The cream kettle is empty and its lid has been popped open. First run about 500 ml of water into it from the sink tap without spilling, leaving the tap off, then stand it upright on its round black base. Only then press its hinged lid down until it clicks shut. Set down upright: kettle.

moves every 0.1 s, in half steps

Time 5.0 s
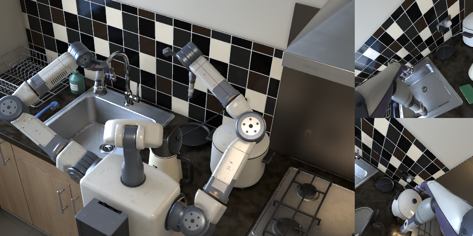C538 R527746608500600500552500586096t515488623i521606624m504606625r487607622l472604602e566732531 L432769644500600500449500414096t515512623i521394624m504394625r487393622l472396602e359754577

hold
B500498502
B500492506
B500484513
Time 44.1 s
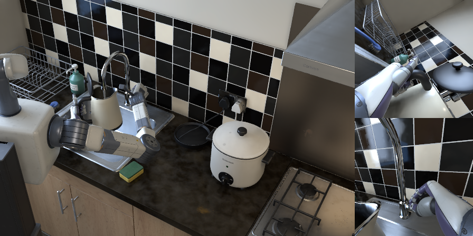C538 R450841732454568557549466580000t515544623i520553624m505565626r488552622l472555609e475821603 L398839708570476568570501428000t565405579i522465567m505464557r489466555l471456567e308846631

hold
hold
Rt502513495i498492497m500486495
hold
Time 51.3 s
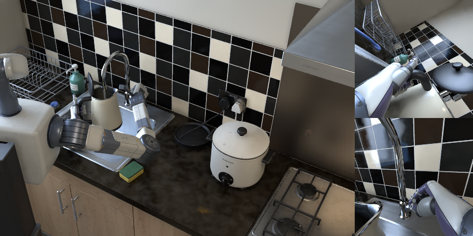C538 R449841731453567557549466580000t515543624i521551624m503564625r488552622l472555609e475821602 L398840708570477568570501428000t565405579i522465567m505464557r489466555l471456567e308846631

hold
R501508492496500501500
R505508493488500505500
R510506499479500510500
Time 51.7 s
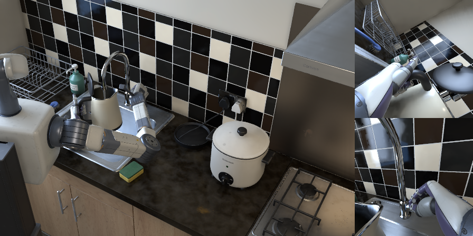C538 R449841732452568556549468581000t515542624i521551624m503564625r488552622l472555609e476820603 L398840708570477568570501428000t565405579i522465567m505464557r489466555l471456567e308846631

R517500514471502515500
R526494527466502519500t502515494
R534492539464502520500t503519493m501487494
R538496544464500520500
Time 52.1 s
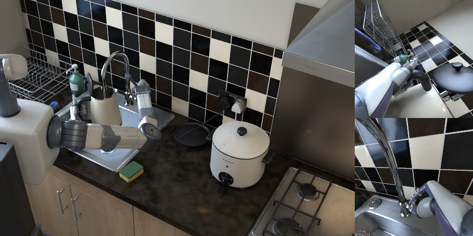C538 R452839736444571543552490585001t515538625i521548623m503560624r488552622l472555609e476811612 L398839708570477568570502428000t565405579i522465567m505464557r489466555l471456567e308846631

R535500541466500519500 Li500499495
R529502533471500515500t500520493m501491496r500501500
R524506524479502510500m501493497
R519506516485502507500
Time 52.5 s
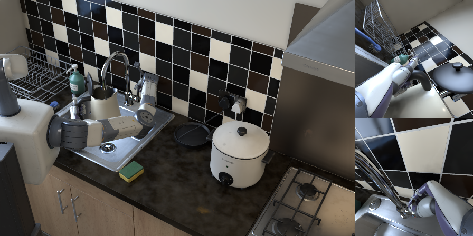C538 R456839742437572529551511585000t516538625i521549623m504557622r488552622l472555609e469804625 L398839708570477568570501428000t565405579i522465567m505464557r489466555l471456567e308846631

R517506507
Rt500522492m500495498
hold
Rm500496498 Ll500500498
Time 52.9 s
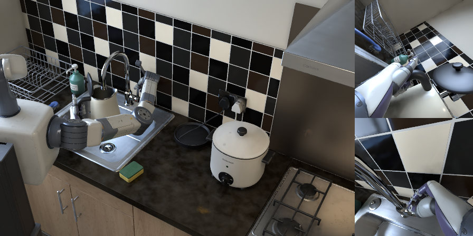C538 R456839743435572527551515585000t516536625i521547623m504556622r488552622l472555609e468803627 L398839708570477568570502428000t565405579i522465567m505464557r489466555l471456567e308846631

hold
R517504507500500500500t500512496i500499499m500498499
R521500509504500499500t500499500i500501500m500499500
R521500509509502498500t500499499i500503500m500502500r500502500l500502500
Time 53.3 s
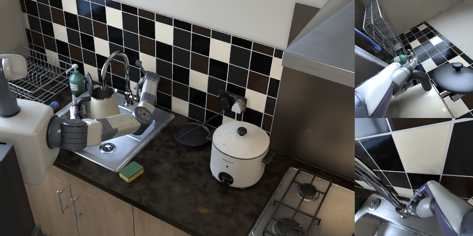C538 R457839743436572527551514585004t517532626i521547622m504555622r488552622l472555609e468803627 L398839708570477568570502428000t565405579i522465567m505464557r489466555l471456567e308846631

R515500503509502498500t499500499i500505501m500506501r500505500l500505500
R507498496t498497498i501513502m500513502r500511500l500510500 L497494497
R505498493503500497500t497491497i501521502m500517502r500521500l499516501 L488494489
R508490491t496491497i500519502m500513502r500517500l500516500 L479494481499500493500
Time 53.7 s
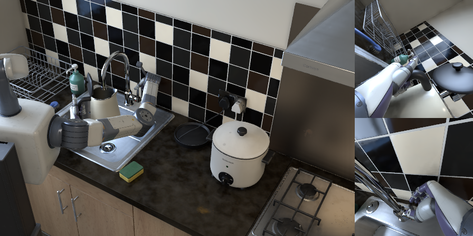C538 R458839744437571531552510585021t517524626i521557624m504564624r488561622l472562609e469804625 L398840708570477568570502428000t565405579i522465567m505464557r489466555l471456567e307846630

R517476486i500513501m500506501 L469494476
R526460478t499499500m500503501l501506499 L461494473499502493500
R532452473503500500500t501502501m500503501 L460492471
R530450464t501503501 L461494470e455504488
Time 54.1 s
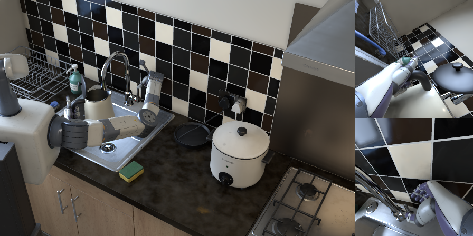C538 R463833740438572531552508585041t514517624i521573625m504574625r488575622l472577609e474802621 L390840703570478567569500428000t565405580i522465567m505465557r488466555l471456567e298848627

R522448455502498499500m500501500 L463492469499500493500e458502488
R509444437502498499500i499501500 L461494470
R496436416503498500500 L460492471
R485432397503498500500 L461490470501500492500
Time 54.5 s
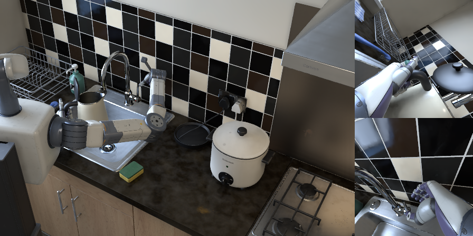C538 R466822729438572532552507585040t515519624i521574625m504575625r488575622l472577609e483800610 L382840697570478568569499428000t565405580i522465567m505465557r488466555l471456567e290848624

R480428391503498500500 L461484470
R478430389503498500500 L464472473501498492500
R477432391503496500500 L469460479502496490500
R477430391503496500500 L474450483501496489500
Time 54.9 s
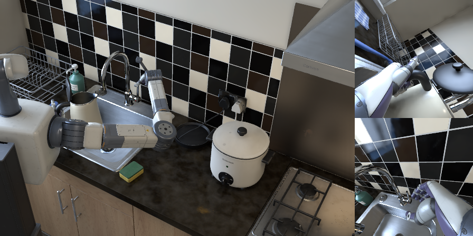C538 R462808708438571534551504586040t515519624i521574625m504575625r488575622l472577609e494793590 L375836692569477568570498429000t565405580i522465567m505465557r488466555l471456567e283848621

R478430389503496500500 L480446483502494490500
R480430391 L480446480502494490500e493498498
R478430389503496500500 L478446477504492489500
R479432394 L476454476504492489500
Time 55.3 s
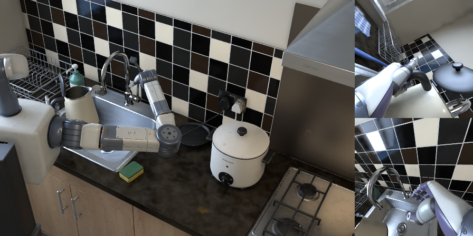C538 R458795686438571534550502586040t515519624i521574625m504575625r488575622l472577609e499782571 L370827689566475571573497432000t565405580i522465567m505465557r488466555l471456567e280848620

R480436401503498500500 L476462476502494490500
R483446417503498500500 L480470477502494490500
R487460440 L486476483
R493476464 L492484491
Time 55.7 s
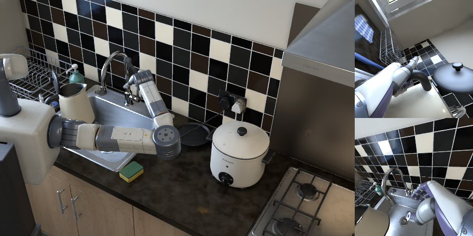C538 R454784670439571535550500587040t515519624i521574625m504575625r488575622l472577609e498769554 L366821685562473573576496435000t565405580i522465567m505465557r488466555l471456567e278848617

R498490486500498500500 L497490497
hold
L502494499502498493500
R499498496
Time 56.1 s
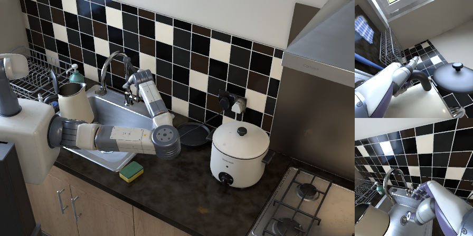C538 R454783668438571534549500587040t515519624i521574625m504575625r488575622l472577609e498767552 L365821685562472574576496435000t565405580i522465567m505465557r488466555l471456567e278848617

L500494497501500492500
hold
hold
hold
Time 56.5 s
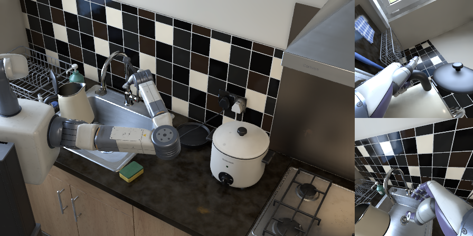C538 R454783668438571534549500587040t515519624i521574625m504575625r488575622l472577609e498767552 L365821684561472574576495435000t565405580i522465567m505465557r488466555l471456567e278849617

B499497493
B496491482
B494483469
B492476457
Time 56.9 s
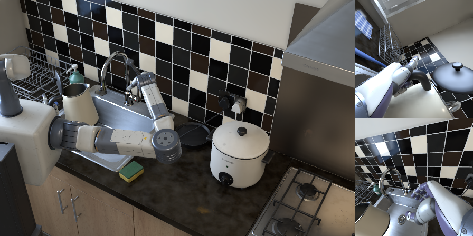C538 R461783662440571537553500585040t515519624i521574625m504575625r488575622l472577609e501767543 L374821683565472571573495431000t565405580i522465567m505465557r488466555l471456567e285849619

B490471446
B490466438
L502492496502500493500 B491462432
B492459427
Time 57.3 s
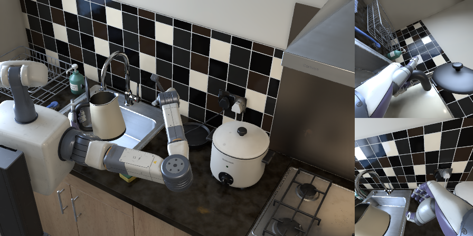C538 R493783633448571548568500573040t515519624i521574625m504575625r488575622l472577609e508767510 L410821669577471558559495419000t565405580i522465567m505465557r488466555l471456567e310849623

B494457425
B496456425
B499458428
L496492498500500494500 B502461431
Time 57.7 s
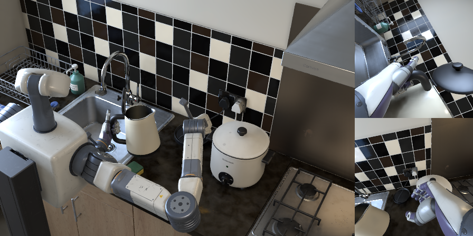C538 R525783593460570559583500556040t515519624i521574625m504575625r488575622l472577609e512767470 L453821647588471539539495408000t565405580i522465567m505465557r488466555l471456567e345849625

B503467439
Lr500499497 B504472449
L493494501 B504478460
B503484470
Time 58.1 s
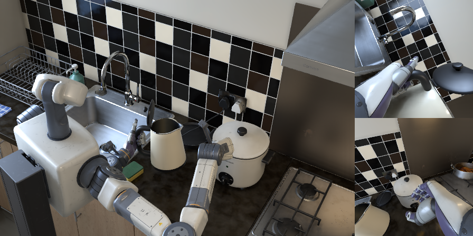C538 R543783563470570564591500542040t515519624i521574625m504575625r488575622l472577609e510767444 L481821628593471524524495403000t565405580i522465567m505465557r488466555l471456567e370849624

B502491483
hold
L495494504499500496500
L495494504
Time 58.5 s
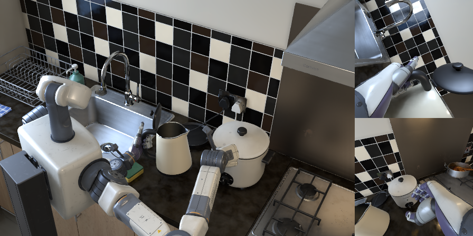C538 R545783558472571565592500539040t515519624i521574625m504575625r488575622l472577609e509767439 L485821625593471521521496402000t565405580i522465567m505465557r489466554l471456567e375849624

R497498500
hold
L500492494495502494500
hold
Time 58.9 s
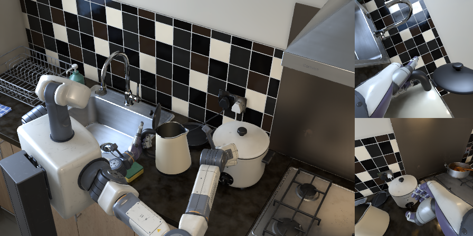C538 R545783558472571565592500539040t515519624i521574625m504575625r488575622l472577609e509767439 L485821625594471521520496402000t565405580i522465567m505465557r489466554l471456567e375849624

hold
hold
hold
hold
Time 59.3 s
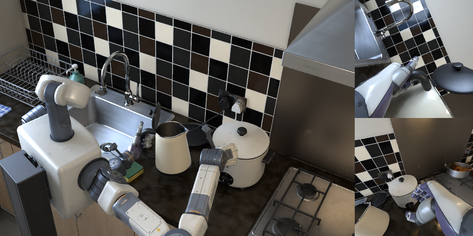C538 R545783558472571565592500539040t515519624i521574625m504575625r488575622l472577609e509767439 L485821625593471521520495402000t565405580i522465567m505465557r489466554l471456567e374848624

L506494513499498496500
L512494535499496496500
L518494561497492497500
L525494578497490497500l500500498
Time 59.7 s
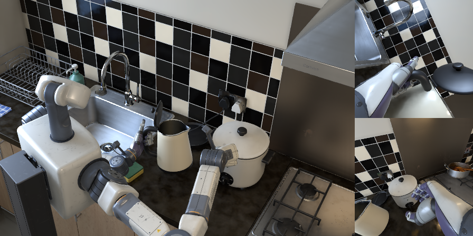C538 R545783558472571565592500539040t515519624i521574625m504575625r488575622l472577609e509767439 L487821631593472523522496403000t565405579i522466567m505465556r489466554l471456567e376847626

L530494590499488498500e525484529
L534494595499486498500e529482530
L534492598500486500500
L533492596500486500500
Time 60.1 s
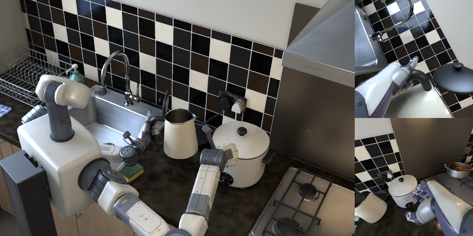C538 R545783558472571565592500539040t515519624i521574625m504575625r488575622l472577609e509767439 L493821648592473529530497404000t565405579i522466567m505465556r489466554l471456566e381844632

L531492594499486498500
L529492591499488498500
L529492586499488498500e535478522
L528494581499488498500
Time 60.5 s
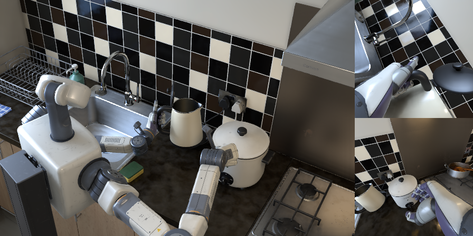C538 R545783558472571565592500539040t515519624i521574625m504575625r488575622l472577609e509767439 L500822670589475537539500408000t565405579i522466567m505465556r489466554l471456566e388840636

L526494576500488497500
L525500568499490498500
L523508551500492500500
L519518531500496500500r500499497
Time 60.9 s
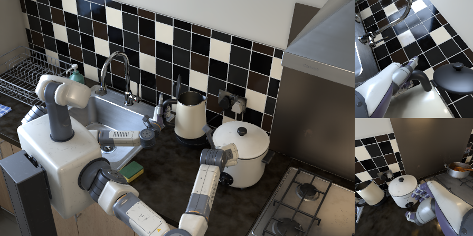C538 R545783558472571565592500539040t515519624i521574625m504575625r488575622l472577609e509767439 L506823684587476543544502410000t565404579i522466566m505465556r489466554l471456566e395837638

L515524514500498500500
L511524504
L509518498498498501500i500499495
L506512498498498501500
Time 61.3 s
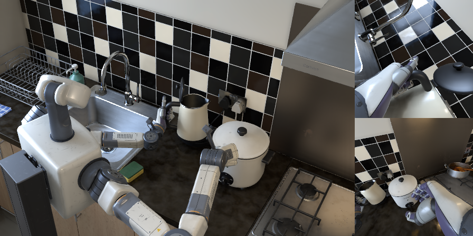C538 R545783558472571565592500539040t515519624i521574625m504575625r488575622l472577609e509767439 L509829686587478543545503411000t565404579i522466566m505465556r489466554l471456566e399837637

L504510499498498504500
L504512499498500504500l500500498e503496503
L504518499497500505500
L506522500
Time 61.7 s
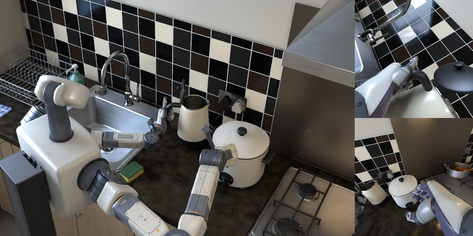C538 R545782557472571565592500539040t515519624i521574625m504575625r488575622l472577609e509767439 L510830686588479543545505411000t565404579i522466565m505465556r489466554l471457567e400836637

hold
L504522502
L504522502497500503500
hold
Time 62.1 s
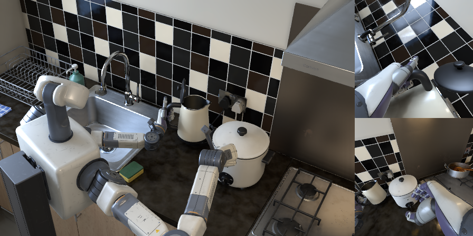C538 R544782557472571565592500539040t515519624i521574625m504575625r488575622l472577609e509767439 L510830686588480543545505411000t566404579i522466565m506465556r489466554l471457567e400836637

hold
L497510500497498500500
L492500499497498497500
L485488497498498494500
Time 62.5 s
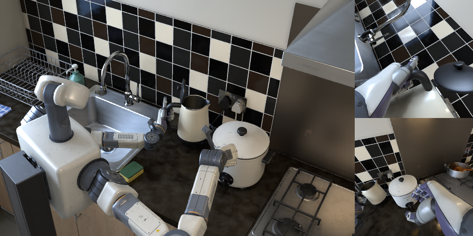C538 R545783558472571565592500539040t515519624i521574625m504575625r488575622l472577609e509767439 L510829686588479543545505411000t565404579i522466565m505465556r489466554l471457567e400837637

L478478496498498494500
L469472501498498494500
L462468511
L459474520499498493500
